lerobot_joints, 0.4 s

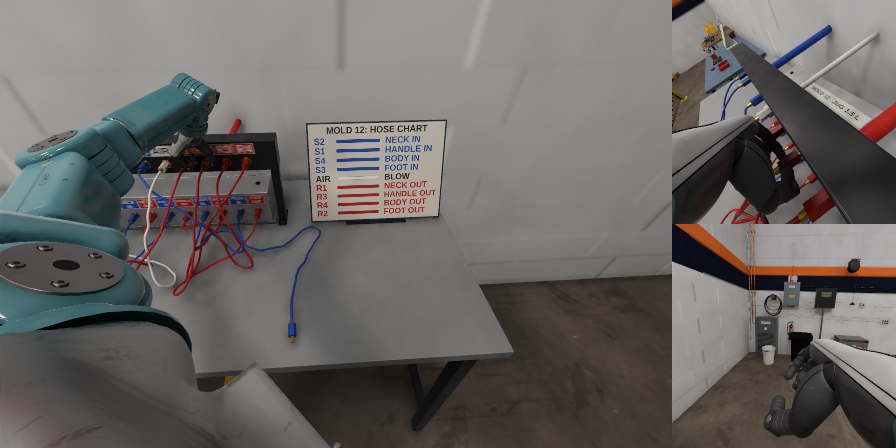R joints -36 42 38 134 20 -48 85, 394 -476 1065, 68 21 -70, 52 -81 26, 16, tips 17 25 106, 17 69 108, 6 43 74. L joints 52 78 -40 56 53 -90 112, 360 759 1049, 31 -3 -95, 66 -71 24, 4, tips 17 -33 107, 18 -59 108, 6 -46 62. Torso joints 386. Base. Head 42 42. Camera 105 55 1449, 55 50 -67, 67 -74 0
{"right_j1.pos": -36.1, "right_j2.pos": 42.5, "right_j3.pos": 38.2, "right_j4.pos": 134.2, "right_j5.pos": 20.0, "right_j6.pos": -48.3, "right_j7.pos": 85.4, "right_grip.pos": 17, "right_thumb_x.pos": 17.2, "right_thumb_y.pos": 25.0, "right_thumb_z.pos": 106.2, "right_index_x.pos": 17.0, "right_index_y.pos": 69.2, "right_index_z.pos": 107.8, "right_middle_x.pos": 6.3, "right_middle_y.pos": 43.4, "right_middle_z.pos": 74.2, "left_j1.pos": 52.3, "left_j2.pos": 78.0, "left_j3.pos": -40.0, "left_j4.pos": 55.7, "left_j5.pos": 52.9, "left_j6.pos": -89.9, "left_j7.pos": 111.5, "left_grip.pos": 5, "left_thumb_x.pos": 17.4, "left_thumb_y.pos": -33.1, "left_thumb_z.pos": 106.7, "left_index_x.pos": 18.1, "left_index_y.pos": -59.3, "left_index_z.pos": 108.0, "left_middle_x.pos": 6.4, "left_middle_y.pos": -45.8, "left_middle_z.pos": 62.1, "t1.pos": 385.6, "forward.pos": 0.0, "left.pos": 0.0, "turn_left.pos": 0.0, "pan.pos": 42.1, "tilt.pos": 42.1}

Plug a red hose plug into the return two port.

{"right_j1.pos": -35.7, "right_j2.pos": 42.6, "right_j3.pos": 37.8, "right_j4.pos": 134.2, "right_j5.pos": 19.7, "right_j6.pos": -48.6, "right_j7.pos": 85.5, "right_grip.pos": 17, "right_thumb_x.pos": 17.1, "right_thumb_y.pos": 24.2, "right_thumb_z.pos": 106.4, "right_index_x.pos": 17.1, "right_index_y.pos": 69.8, "right_index_z.pos": 108.0, "right_middle_x.pos": 6.3, "right_middle_y.pos": 43.4, "right_middle_z.pos": 74.3, "left_j1.pos": 54.9, "left_j2.pos": 75.5, "left_j3.pos": -40.7, "left_j4.pos": 53.2, "left_j5.pos": 48.8, "left_j6.pos": -90.3, "left_j7.pos": 110.7, "left_grip.pos": 0, "left_thumb_x.pos": 20.8, "left_thumb_y.pos": -55.7, "left_thumb_z.pos": 91.7, "left_index_x.pos": 23.1, "left_index_y.pos": -37.1, "left_index_z.pos": 91.0, "left_middle_x.pos": 6.4, "left_middle_y.pos": -45.8, "left_middle_z.pos": 62.2, "t1.pos": 385.7, "forward.pos": 0.1, "left.pos": 0.1, "turn_left.pos": 0.0, "pan.pos": 42.0, "tilt.pos": 42.1}
